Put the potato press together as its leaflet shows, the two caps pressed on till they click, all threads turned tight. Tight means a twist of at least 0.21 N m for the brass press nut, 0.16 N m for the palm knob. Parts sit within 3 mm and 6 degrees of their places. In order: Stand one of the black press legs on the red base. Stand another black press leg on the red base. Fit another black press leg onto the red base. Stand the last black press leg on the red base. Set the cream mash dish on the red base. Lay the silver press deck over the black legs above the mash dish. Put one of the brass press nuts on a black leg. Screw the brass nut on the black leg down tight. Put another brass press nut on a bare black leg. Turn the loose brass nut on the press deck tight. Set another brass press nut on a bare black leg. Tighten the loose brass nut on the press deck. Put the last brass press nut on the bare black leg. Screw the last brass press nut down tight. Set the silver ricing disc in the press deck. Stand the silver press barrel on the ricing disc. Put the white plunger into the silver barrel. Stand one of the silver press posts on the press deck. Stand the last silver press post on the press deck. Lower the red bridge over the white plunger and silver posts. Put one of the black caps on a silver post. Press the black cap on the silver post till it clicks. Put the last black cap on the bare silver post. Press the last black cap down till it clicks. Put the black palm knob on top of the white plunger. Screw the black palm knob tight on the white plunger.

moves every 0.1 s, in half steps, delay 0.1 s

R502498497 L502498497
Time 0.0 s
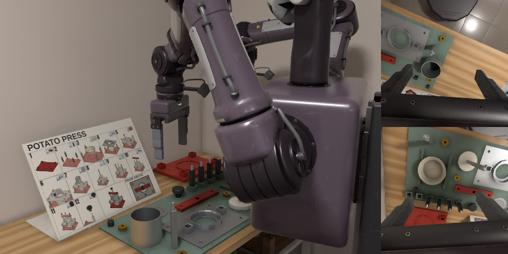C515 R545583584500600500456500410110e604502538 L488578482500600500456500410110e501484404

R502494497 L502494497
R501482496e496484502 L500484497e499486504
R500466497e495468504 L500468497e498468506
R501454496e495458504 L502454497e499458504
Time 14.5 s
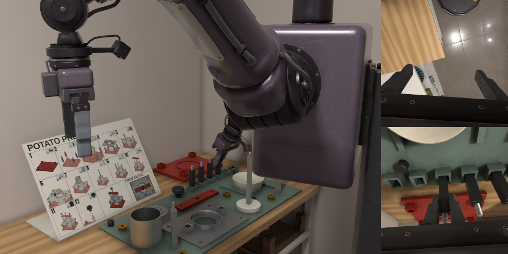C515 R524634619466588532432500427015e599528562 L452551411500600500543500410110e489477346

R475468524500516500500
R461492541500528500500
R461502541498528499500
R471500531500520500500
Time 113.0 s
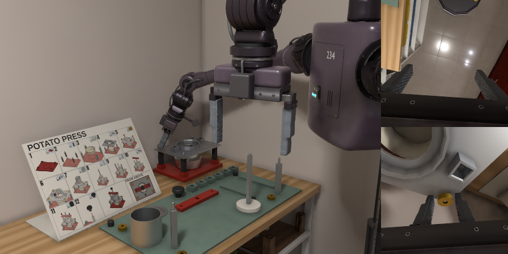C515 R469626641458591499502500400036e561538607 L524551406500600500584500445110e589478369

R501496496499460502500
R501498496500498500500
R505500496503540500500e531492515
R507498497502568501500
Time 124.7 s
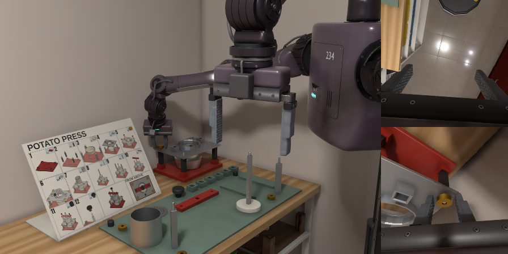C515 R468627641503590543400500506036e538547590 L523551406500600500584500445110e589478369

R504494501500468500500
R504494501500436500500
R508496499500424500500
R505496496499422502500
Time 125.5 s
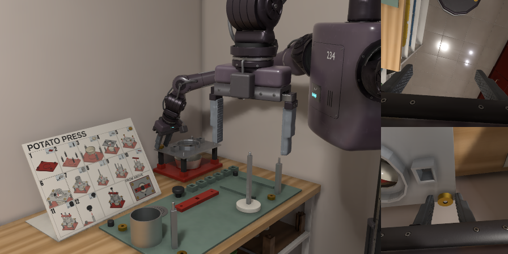C515 R469626641464590524446500416036e563540607 L523551406500600500584500445110e589478369

R503496500500420500500
R503496500500420500500
R503496500500420500500
R504498498500424500484
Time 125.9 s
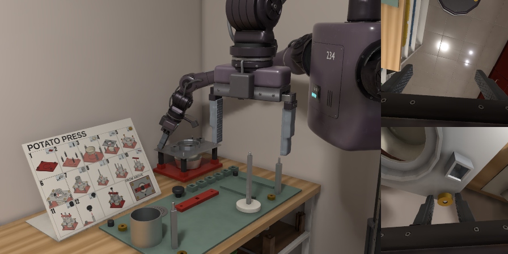C515 R469626641457590502496501400036e562539607 L524551406500600500584500445110e589478369

R501498496500448500500
hold
R504498495500524500500
R507500497500560500500e545490520
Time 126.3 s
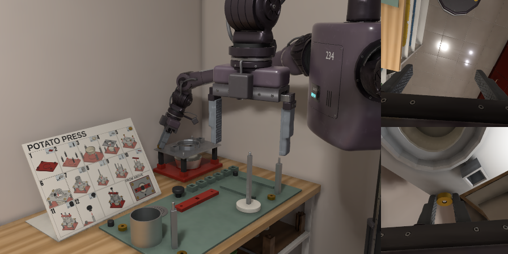C515 R468626641458590495511500401027e559541606 L523551406500600500584500445110e589478369

R507500497500576500500
R505500496500580500492
R502500497500580500500
R502500497499580502500
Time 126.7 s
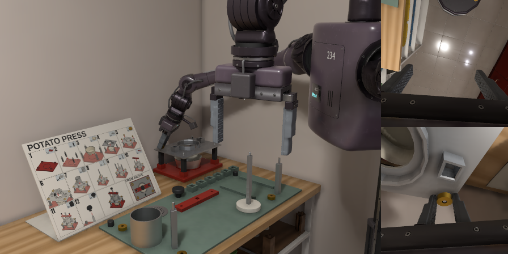C515 R469626641462590521454501411027e564540608 L524551406500600500584500445110e589478369

R501500498499580502500
R501500498499578502500
R503500500499578502500
R502500497499580502500
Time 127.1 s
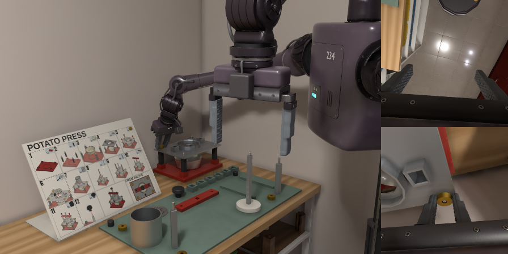C515 R469626641480590539412501453027e555545603 L523551406500600500584500445110e589478369

R501500498499580502500
R501500498499576502510e409502432
R504500495499552502509
hold
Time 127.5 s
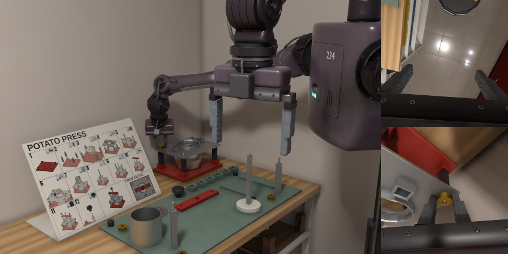C515 R469626641502590544400501503029e539547591 L523551406500600500584500445110e589478369

R501498498499478502500
R503494500500442500500
R508494499500426500500
R507496497499422502500
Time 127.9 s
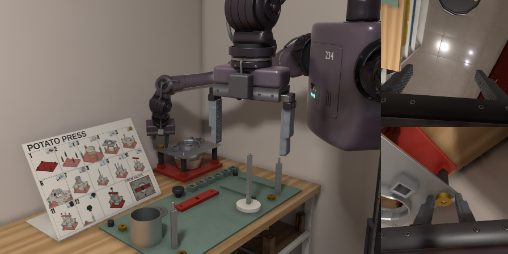C515 R469626641488590542405501470036e550546600 L524551406500600500584500445110e589478369

R502496497499420502500
R499498494500420500500
R498498496500420500500
R501498498500420500500
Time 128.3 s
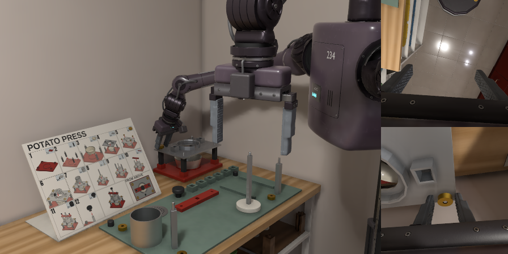C515 R469626641466590527439501421036e562541607 L523551406500600500584500445110e589478369

R503496500500422500500
R503496500500422500500
R503496500500420500500
R504498498500422500484
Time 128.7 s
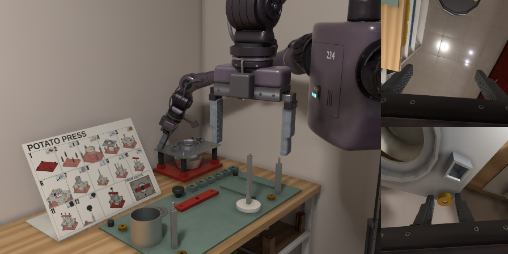C515 R469626641457590503494501400036e563540607 L524551406500600500584500445110e589478369

R502498494500446500500
R499496494500476500500
R502498497500518500500
R507500497500556500500e542490520
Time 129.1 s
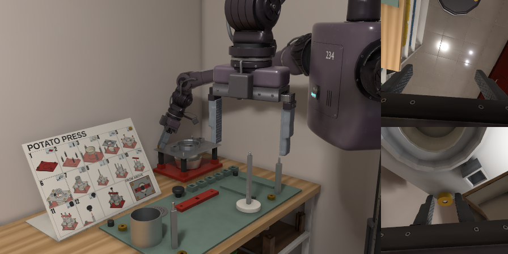C515 R468626641458590497506500400026e559541606 L523551406500600500584500445110e589478369

R507498497500576500500
R507498497500580500500
R502500497500580500492
R502500497499580502500
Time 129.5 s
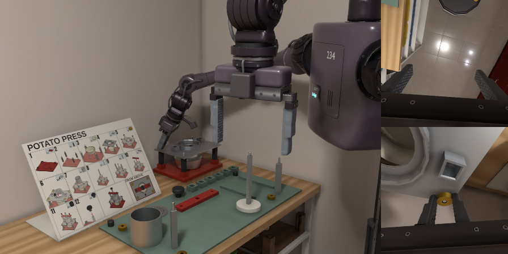C515 R469626641462590520455501410026e564540608 L524551406500600500584500445110e589478369

R502500497499580502500
R502500497499578502500
R501500498499578502500
R502500497499580502500
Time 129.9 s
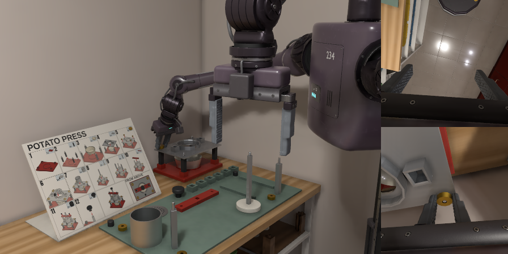C515 R469626641479590538413500451026e556545603 L523551406500600500584500445110e589478369

R501498498500580500500
R501498498500576500510
R504498495499554502500
R503498492500526503500
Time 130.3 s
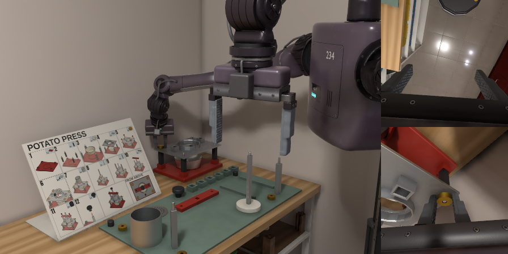C515 R469627641503590543400501504035e540548591 L523551406500600500584500445110e589478369

hold
hold
hold
hold
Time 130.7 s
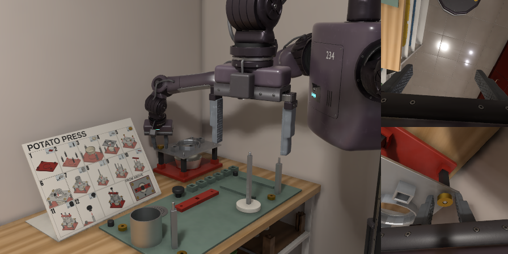C515 R469626641502590544400500506036e539548590 L524551406500600500584500445110e589478369

hold
R502498497
hold
hold
R503494500500470500500
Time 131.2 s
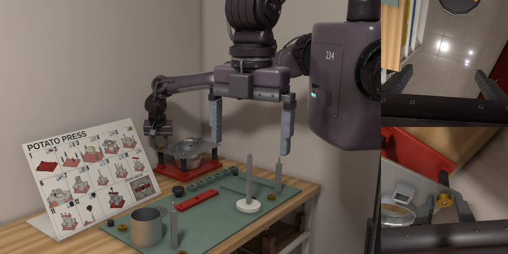C515 R469627641502590544400500505036e539548590 L523551406500600500584500445110e589478369

R503494500500438500500
R507496500500424500500e575484560
R507496497500420500500
R505498496498420499500
